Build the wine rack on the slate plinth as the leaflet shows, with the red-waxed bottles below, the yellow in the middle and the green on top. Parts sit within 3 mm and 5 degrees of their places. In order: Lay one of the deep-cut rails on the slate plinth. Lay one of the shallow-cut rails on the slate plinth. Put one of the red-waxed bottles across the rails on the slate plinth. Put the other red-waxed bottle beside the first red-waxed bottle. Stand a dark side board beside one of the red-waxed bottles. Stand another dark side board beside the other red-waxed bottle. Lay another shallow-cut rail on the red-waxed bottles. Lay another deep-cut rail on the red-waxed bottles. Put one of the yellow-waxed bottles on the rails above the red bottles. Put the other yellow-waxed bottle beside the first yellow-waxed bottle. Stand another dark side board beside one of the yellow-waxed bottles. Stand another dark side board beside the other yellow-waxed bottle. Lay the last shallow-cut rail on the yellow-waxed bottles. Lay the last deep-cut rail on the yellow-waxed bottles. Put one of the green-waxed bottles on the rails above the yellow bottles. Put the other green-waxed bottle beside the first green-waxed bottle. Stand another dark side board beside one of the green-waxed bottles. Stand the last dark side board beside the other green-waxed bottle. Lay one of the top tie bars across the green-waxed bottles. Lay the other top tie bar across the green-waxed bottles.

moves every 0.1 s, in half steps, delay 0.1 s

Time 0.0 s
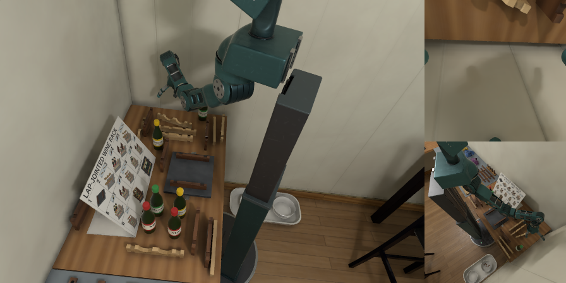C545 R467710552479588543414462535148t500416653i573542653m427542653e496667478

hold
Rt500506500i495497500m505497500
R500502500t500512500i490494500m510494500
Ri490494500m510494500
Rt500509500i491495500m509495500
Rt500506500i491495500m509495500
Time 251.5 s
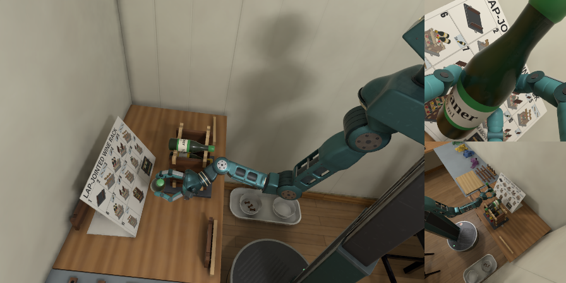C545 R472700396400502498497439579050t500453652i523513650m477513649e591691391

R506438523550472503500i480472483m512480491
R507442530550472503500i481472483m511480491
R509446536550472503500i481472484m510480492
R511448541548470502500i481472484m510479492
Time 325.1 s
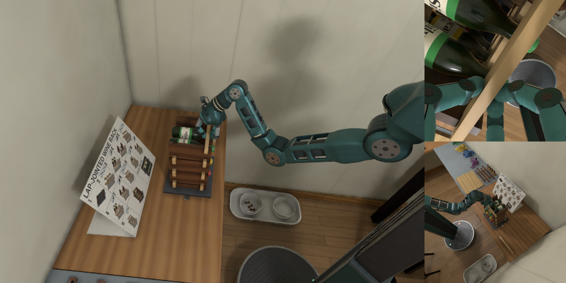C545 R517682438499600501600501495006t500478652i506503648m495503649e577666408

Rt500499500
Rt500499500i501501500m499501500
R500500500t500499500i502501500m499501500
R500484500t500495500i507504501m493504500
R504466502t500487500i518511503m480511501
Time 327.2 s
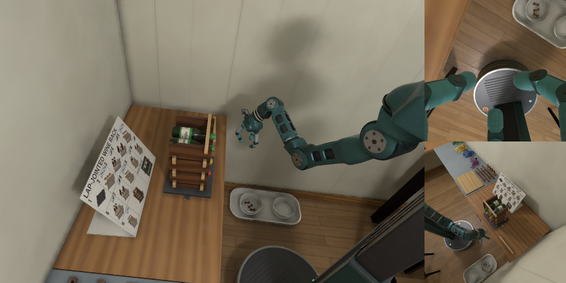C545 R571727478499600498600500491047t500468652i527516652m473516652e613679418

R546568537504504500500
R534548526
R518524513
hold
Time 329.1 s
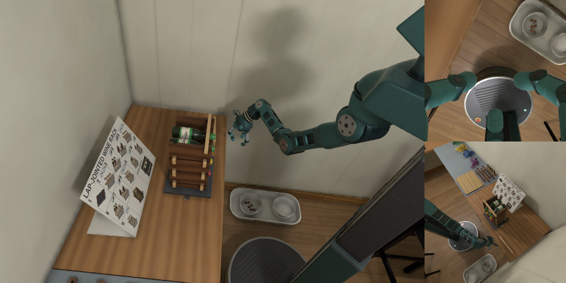C545 R556741501499600500600501495047t500468652i527516652m473516652e593678440

R501498498 B559498510
B553498510
B543498509
B530498508
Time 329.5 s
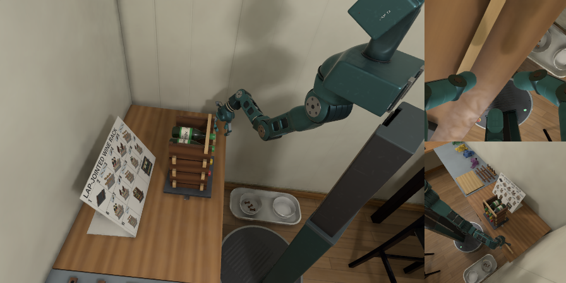C545 R533741518500600500600500498047t500468652i527516652m473516652e576678456

B515498505
hold
hold
hold
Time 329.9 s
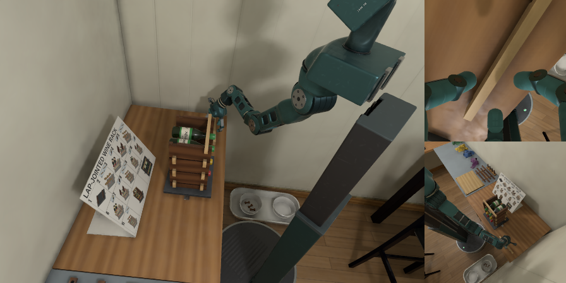C545 R530741520500600500600500499047t500468652i527516652m473516652e572678458

hold
hold
hold
hold
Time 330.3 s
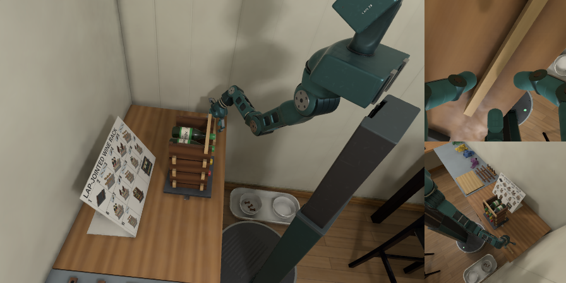C545 R530741519500600500600500499047t500468652i527516652m473516652e572678458

hold
R503514499t500503500i497499500m502499500 B500500500
R502534501t500505500i496498500m504498500
R502544501t500505500
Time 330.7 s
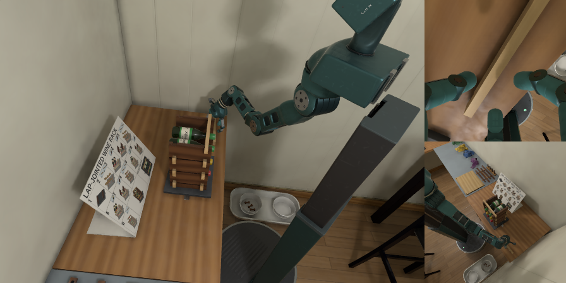C545 R530742519499600500600501499045t500469652i526515652m473515652e572678459

R502544501t500505500i496498500m504498500
R502534501t500505500i496498500m504498500
R500522500t500505500i496498500m504498500
R501510498t500505500i496498500m504498500
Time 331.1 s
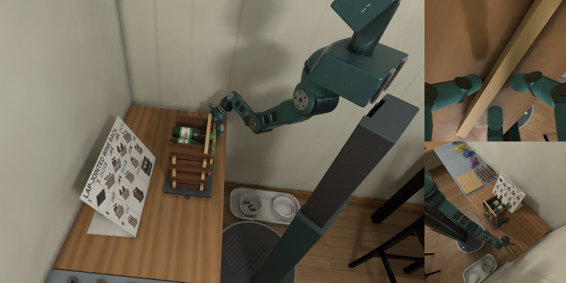C545 R531751520500600500600500499033t500476652i522513652m478513652e572676460

R500504500t500505500i496498500m504498500
Rt500505500i496498500m504498500
Rt500505500i496498500m504498500
Rt500503500i496498500m504498500
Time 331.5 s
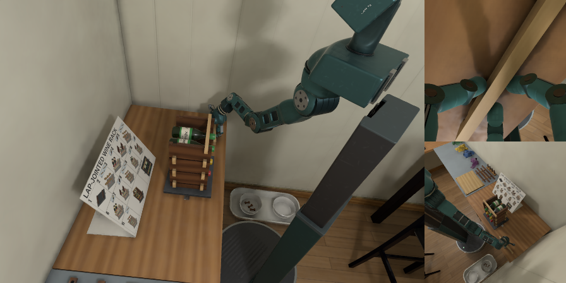C545 R531752519499600500600501499024t500481653i518510652m482511652e572676460

Rt500500499i500500499m504497500
Ri501500500m505497500
Rt500500499m505497499
Rt500507497i493496497m507496496
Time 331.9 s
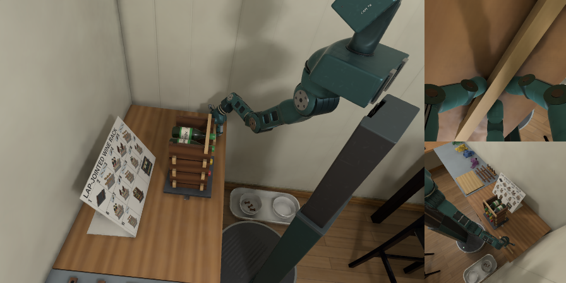C545 R531752519499600500600501499021t500480653i518510653m486508653e572676460

Rt500520490i477487486m522487485
Rt500531481i465480472m533481471
Rt500535477i467481471m534480469
Rt500537475i474484477m528483474
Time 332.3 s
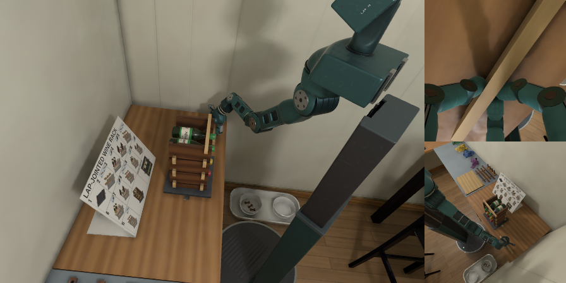C545 R531752519499600500600501499007t500479653i506504647m494503648e572676460

Rt500537477i477486481m525484478
Rt500537476i478485481m524484478
Ri479485481m524483478
Ri479484481m523483478
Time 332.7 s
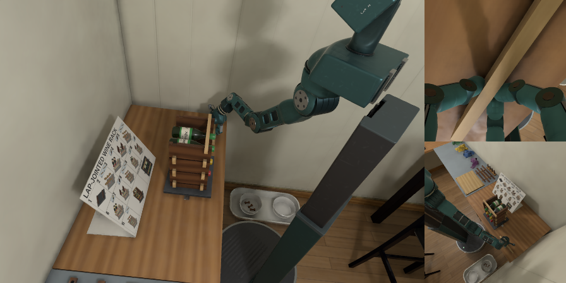C545 R531752519499600500600501499007t500479653i506504647m494503648e572676460

Ri479484481m523482478
Ri480483481m522481478
Rt500537475i480483481m522481478
Ri481482481m522481478
Rt500538475i481482482m521480479
Ri482482482m521480479
Rt500538474i482482482m520480479
R501492498i483482483m520479479
R501480498i483482483m519479480
R502468501i484481484m519479480
R500458500t500538473i484481484m519479480
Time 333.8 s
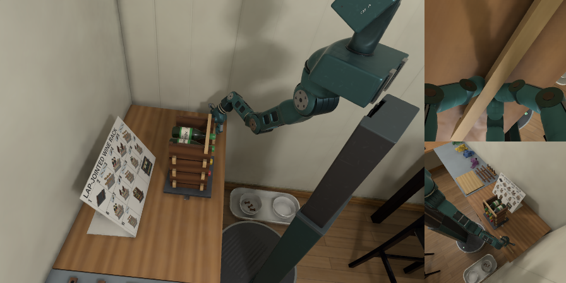C545 R531748519499600500600501499007t500479653i506504647m494503648e572677459

R501464498i485481484m518479480
R501480498t500539473i485481485m518478481
Ri486481485m517478481
Ri486481486m517478482
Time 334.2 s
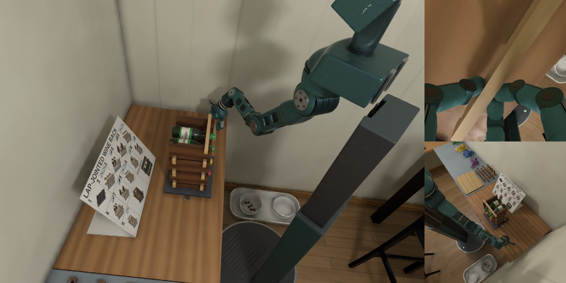C545 R531743519499600500600501499007t500479652i506504647m494503648e573678458

Rt500539473i487481486m516478482
Ri487480486m516478482 B496500500
Rt500539472i488480486m515477482 B485500500
Ri488480487m515477483 B470500499
Ri489480487m514477483 B456500498
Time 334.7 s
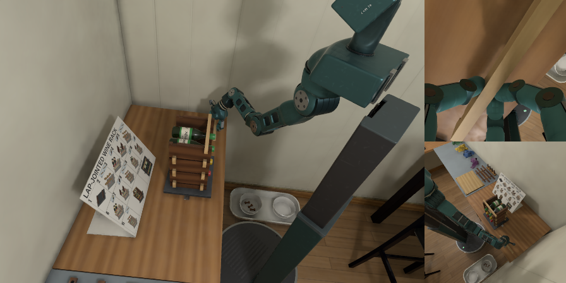C545 R532744517500600499600500500007t500479652i506504647m494503648e577678454

Ri490480487m514477483 B446500497
R505494494502500501500i490480488m514477484 B441500497
Ri490479488m514477484 B442501497
Rt500540471i491479488m513477484 B449501498
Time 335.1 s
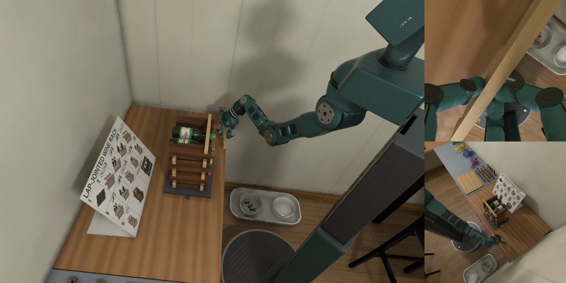C545 R550743500499600500600501499007t500479652i506504647m494503648e594678437

Ri491479488m513477484 B460500500
Ri491479488m513477484 B476500502
Ri491479488m513477484
Ri491479488m513477484
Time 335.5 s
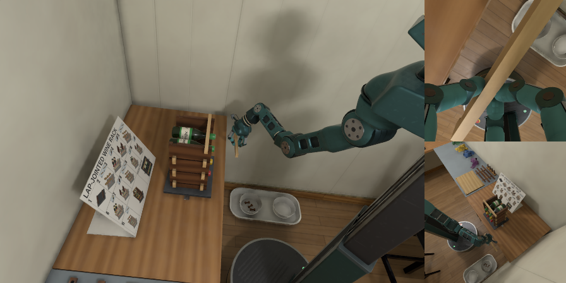C545 R561742490499600500600501499007t500479652i506504647m494503648e602678429

Ri491479488m513477484
R498502504i491479488m513477484
Ri491479488m513477484
Ri492479489m513477485
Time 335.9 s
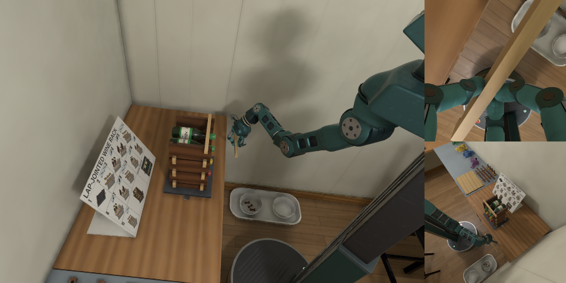C545 R560743491500600500600500499007t500479652i506504647m494503648e601678430

Rt500540470i492479489m513477484
Ri492479489m513477484
Ri492479489m513477484
Ri492479489m513477485
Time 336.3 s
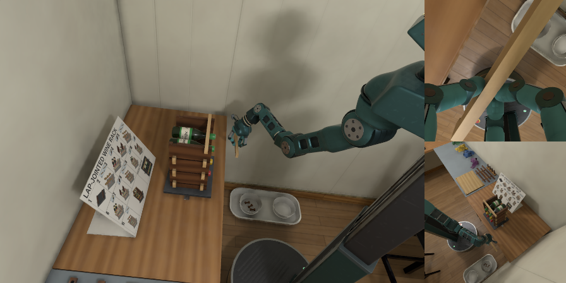C545 R560743491500600500600500499006t500479652i506504647m494503648e602678429

Ri492479489m513477485
R496482494i492479489m513477485
R487460489499500502500i492479489m513477485
R475432483i492479489m513477485
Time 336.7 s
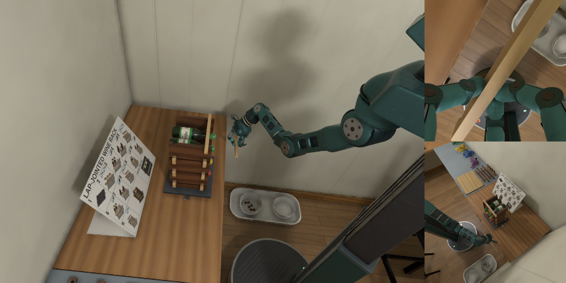C545 R559739490499600500600501499006t500479652i506504647m494503648e601678429

R468410475496502503500i492479489m513477485
R462392470496502503500i492479489m513477484
R459384466496502503500i492479489m513477484
R458380463498502504500i492479489m513477484
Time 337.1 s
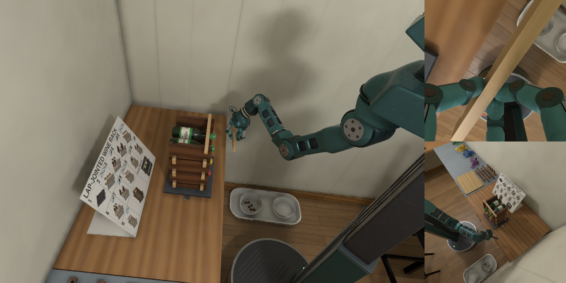C545 R551718484497600498600503498006t500479652i506504647m494503648e598678427

R456382462498502504500i492479489m513477485
R454382461498502504500i492479489m513477485
R451384460498502504500i492479489m513477484
R446388457500502504500i492479489m513477484
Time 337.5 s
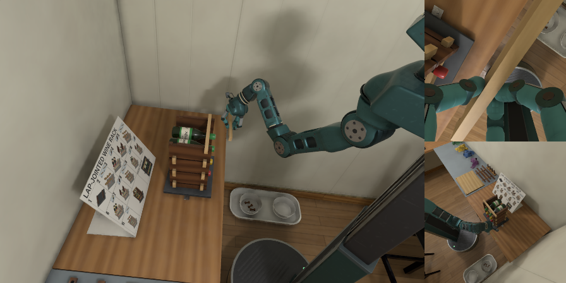C545 R543696477495600498600505496006t500479652i506504647m494503648e591674430

R439392452i492479489m513477484
R429404446499502502500i492479489m513477484
R417418443i492479489m513477484
R404440436500500500500i492479489m513477484
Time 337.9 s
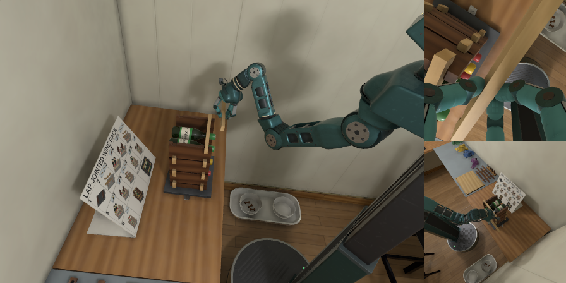C545 R529675466493600498600507495006t500479652i506504647m494503648e578665431

R395460434501500498500i492479489m513477484
R388480433i492479489m513477484
R386492434501500498500i492479489m513477484
R392506439502500496500i492479489m513477484
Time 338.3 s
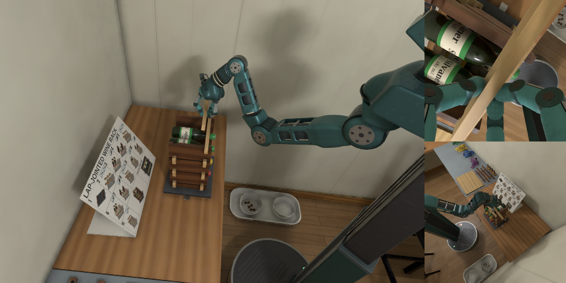C545 R504667450494600498600505495006t500479652i506504647m494503648e562658424

R401518443i492479489m513477484
R422530454503500499500i492479489m513477484
R450536470i492479489m513477484
R475528487i492479489m513477484
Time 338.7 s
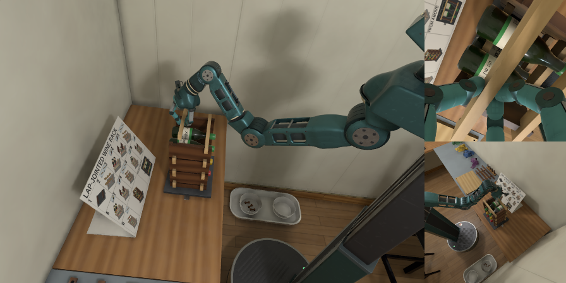C545 R488671441497600499600503495006t500479652i506504647m494503648e555654416

Ri492479489m513477484
Ri492479489m513477484
R502500501i492479489m513477484
R500500500i492479489m513477484
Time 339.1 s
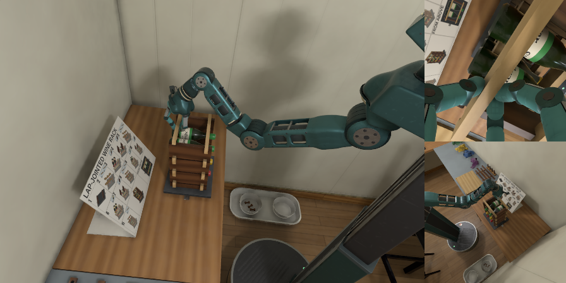C545 R486674440496600500600504495006t500479652i506504647m494503648e555654415

R498502499i492479489m513477484
R500506500501500498500i492479489m513477484
R500508500502500496500i492479489m513477484
R500506500501500494500i492479489m513477484
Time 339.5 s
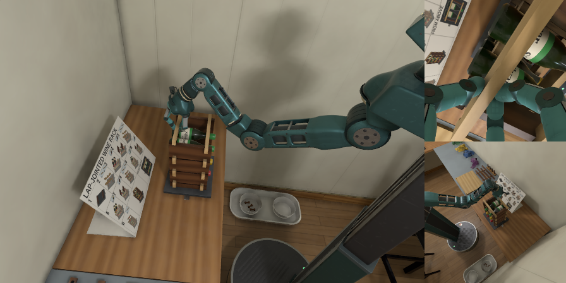C545 R486675440497600500600503495006t500479652i506504647m494503648e555654415

R499506502501500494500i492479489m513477484
R500508500i492479489m513477484
R500510500501500498500i492479489m513477484
R500510500i492479489m513477484
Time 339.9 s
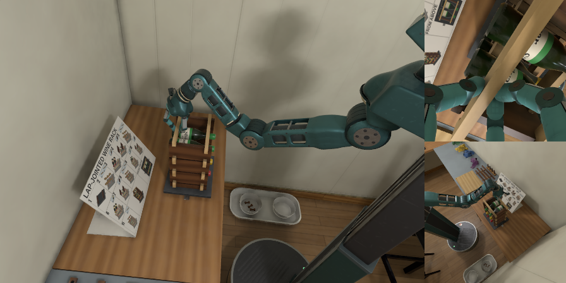C545 R486677440500600501600500495006t500479652i506504647m494503648e554654415

R500510500i492479489m513477484
R500512500i492479489m513477484
R500512500i492479489m513477484
R500510500i492479489m513477484
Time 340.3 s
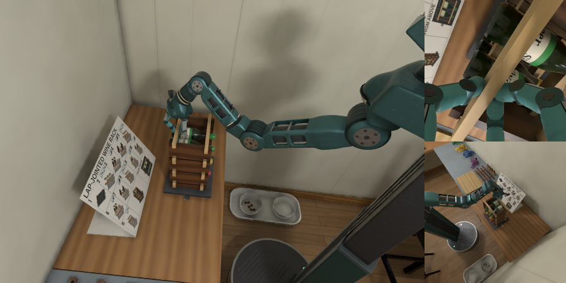C545 R486679440501600501600499495006t500479652i506504647m494503648e555655414

R500510500i492479489m513477484
R502512501i492479489m513477484
R502510501i492479489m513477484
Ri492479489m513477484
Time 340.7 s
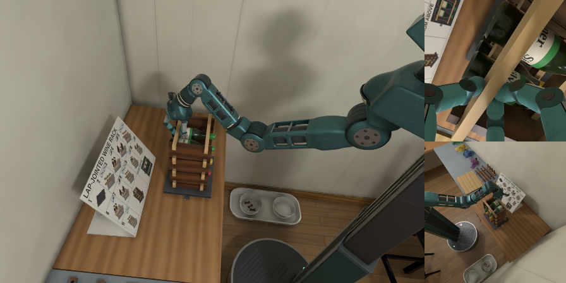C545 R486681440500600501600500495006t500479652i506504647m494503648e555656414

Ri492479489m513477484
Ri492479489m513477484
Rt500537475i490483490m515481486
Rt500518491i496491496m506490495
R500504500t500499500i500500501m500500501
Rt500499500i501501500m499501500
Rt500499500i502501500m498501500
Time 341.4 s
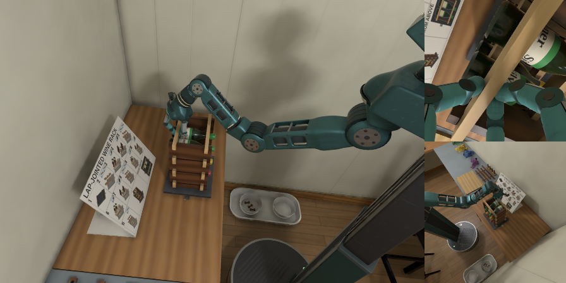C545 R486681440500600501600500495009t500477652i507504648m493504649e555656414

Rt500499499i502501499m498501499
Rt500497500i503502500m497502500
R500490500t500490500i515509503m484509502
R500472500t500488500i520511504m480512503
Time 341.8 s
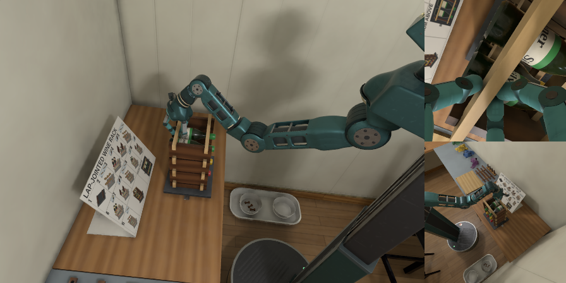C545 R486681440501600501600499495019t500473652i512507648m489507649e555656414

R500450504t500493500i516509504m484509503
R501432512t500499500i508505502
R502414528t500503500
R502400546
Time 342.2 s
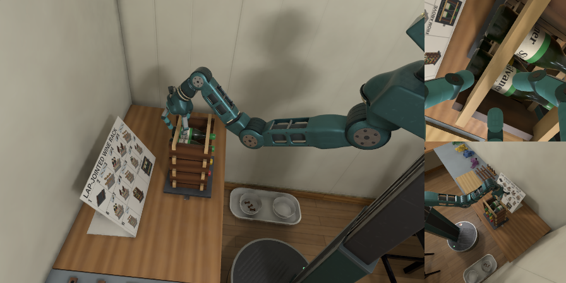C545 R486668443500600501600500495047t500467653i527515652m473515652e552648417

R504398558
R505406561
R504422554
R504442540
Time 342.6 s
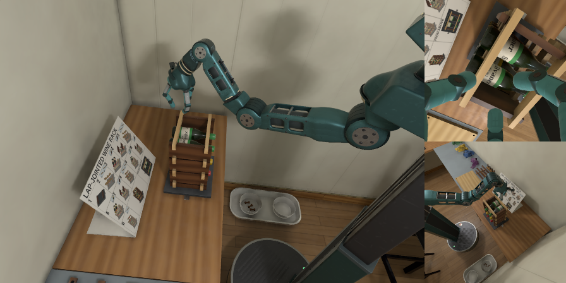C545 R487648455501600501600499495046t500468652i527515652m473516652e549631426

R503466521
R500486509
R499498502
hold
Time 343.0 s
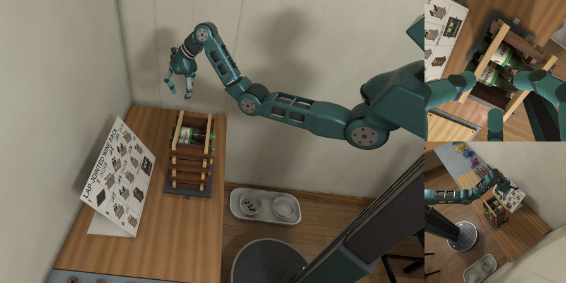C545 R487644458501600501600499495046t500468652i527515652m473516652e549626428

hold
hold
hold
hold
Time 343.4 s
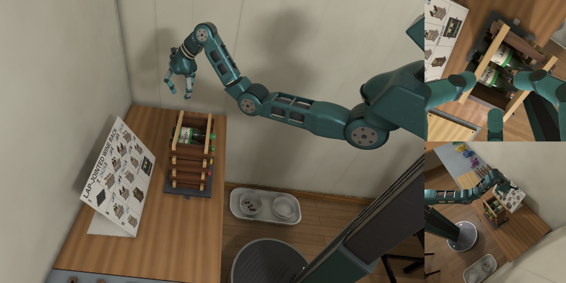C545 R487644458501600501600499495046t500468652i527515652m473516652e549626428

hold
hold
hold
hold
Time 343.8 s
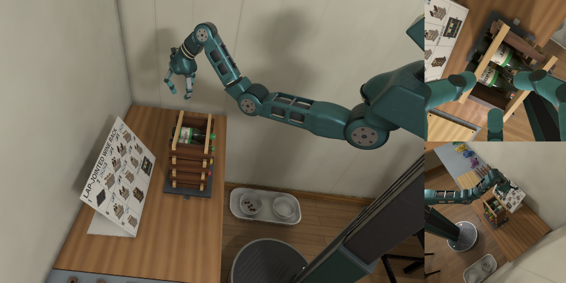C545 R487644458501600501600500495046t500468652i527515652m473516652e549626428

done
